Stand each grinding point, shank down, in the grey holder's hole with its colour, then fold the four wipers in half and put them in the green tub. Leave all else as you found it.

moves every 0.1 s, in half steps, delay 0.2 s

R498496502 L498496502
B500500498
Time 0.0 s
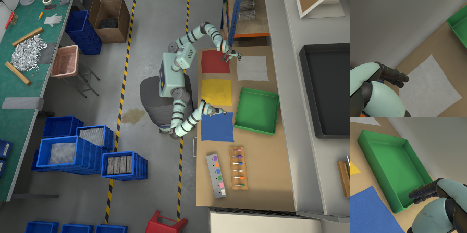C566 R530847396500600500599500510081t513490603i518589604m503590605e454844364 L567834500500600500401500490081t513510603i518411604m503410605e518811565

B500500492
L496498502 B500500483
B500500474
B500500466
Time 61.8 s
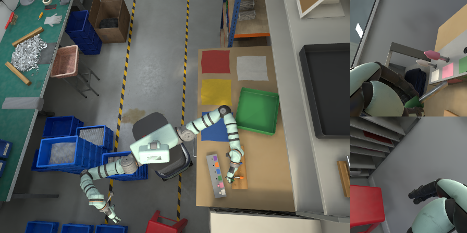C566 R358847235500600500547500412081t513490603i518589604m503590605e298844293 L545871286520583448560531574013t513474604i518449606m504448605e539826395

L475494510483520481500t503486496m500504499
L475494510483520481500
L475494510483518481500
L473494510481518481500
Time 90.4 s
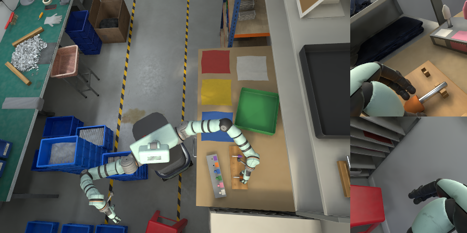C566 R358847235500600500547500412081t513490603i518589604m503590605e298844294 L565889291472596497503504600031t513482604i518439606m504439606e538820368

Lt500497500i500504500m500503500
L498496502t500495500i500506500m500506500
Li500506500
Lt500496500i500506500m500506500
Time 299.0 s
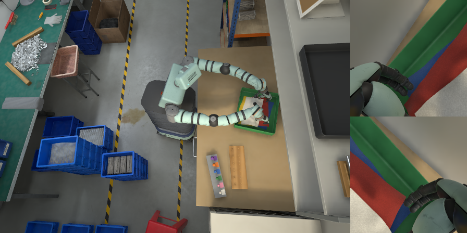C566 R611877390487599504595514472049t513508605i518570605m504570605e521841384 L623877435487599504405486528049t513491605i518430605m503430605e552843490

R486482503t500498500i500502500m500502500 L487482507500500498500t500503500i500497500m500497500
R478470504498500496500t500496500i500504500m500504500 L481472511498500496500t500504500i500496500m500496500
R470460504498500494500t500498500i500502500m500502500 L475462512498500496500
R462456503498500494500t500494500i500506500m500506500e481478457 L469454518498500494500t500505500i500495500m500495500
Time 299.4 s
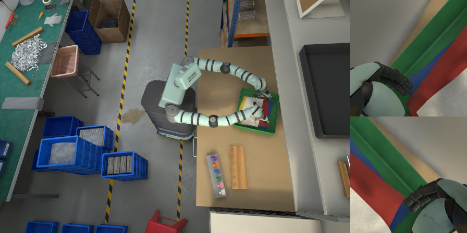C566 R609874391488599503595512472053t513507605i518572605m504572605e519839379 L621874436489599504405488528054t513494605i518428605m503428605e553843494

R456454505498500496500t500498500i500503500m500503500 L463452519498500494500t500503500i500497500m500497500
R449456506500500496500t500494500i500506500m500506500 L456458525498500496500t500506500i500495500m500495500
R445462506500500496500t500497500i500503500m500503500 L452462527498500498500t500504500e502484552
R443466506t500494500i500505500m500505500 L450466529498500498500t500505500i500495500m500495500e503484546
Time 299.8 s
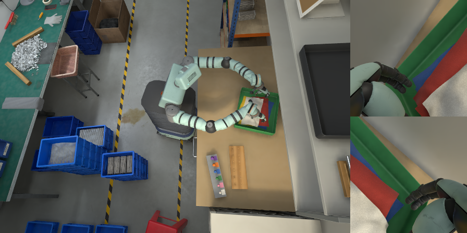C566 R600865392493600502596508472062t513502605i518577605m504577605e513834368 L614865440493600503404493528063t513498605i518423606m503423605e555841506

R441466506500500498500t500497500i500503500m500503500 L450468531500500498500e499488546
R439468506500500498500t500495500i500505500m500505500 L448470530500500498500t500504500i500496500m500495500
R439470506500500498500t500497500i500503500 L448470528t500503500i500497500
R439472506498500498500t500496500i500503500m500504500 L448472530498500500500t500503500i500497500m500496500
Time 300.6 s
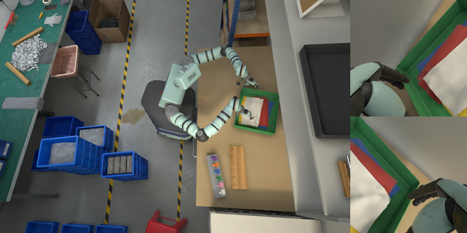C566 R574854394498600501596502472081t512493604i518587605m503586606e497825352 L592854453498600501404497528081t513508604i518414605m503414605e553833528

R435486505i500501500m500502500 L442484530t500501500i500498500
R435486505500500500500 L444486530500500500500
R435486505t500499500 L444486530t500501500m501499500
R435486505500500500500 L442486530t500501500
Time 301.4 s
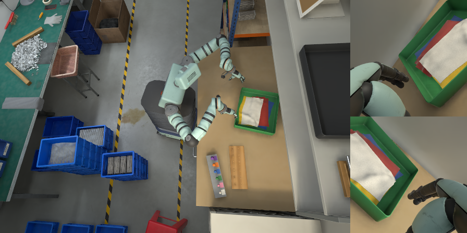C566 R547849396500600500596500471081t513489603i518586605m503589605e481818343 L568849466500600500404500528081t512510603i518411604m503411605e545824545

R480492503500500500500 L481494509500500500500
R490496501 L492496505
hold
L498496500
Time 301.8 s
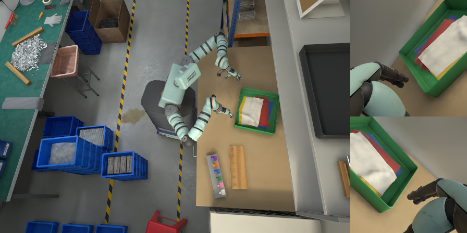C566 R542848396500600500596500471081t513489603i518586605m503589605e477817342 L563848468501600500404500528081t512510603i517411604m503411605e543822548

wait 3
R500496502 L500496500
R502496502 L502496498
hold
hold
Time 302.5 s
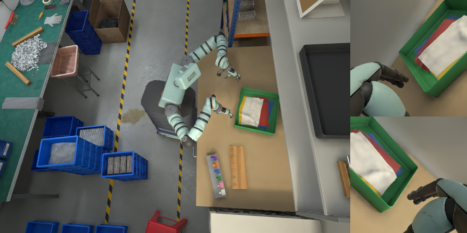C566 R542848396500600500596500471081t513489603i518586605m503589605e478817342 L564848468500600500404500528081t512510603i517411604m503411605e543822547

hold
hold
R498496500
hold
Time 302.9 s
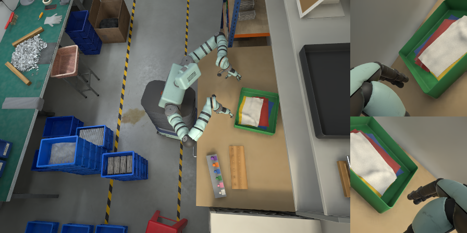C566 R543848396500600500596500471081t513489603i518586605m503589605e478817342 L564848468500600500404500528081t512510603i517411604m503411605e543822547

hold
hold
hold
hold
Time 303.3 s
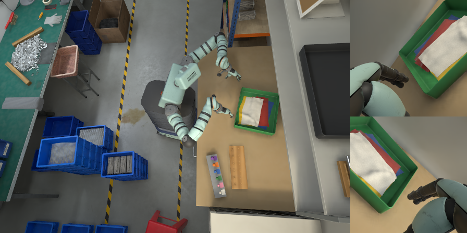C566 R543848396500600500596500471081t513489603i518586605m503589605e478817342 L564848468500600500404500528081t512510603i517411604m503411605e543822547

done
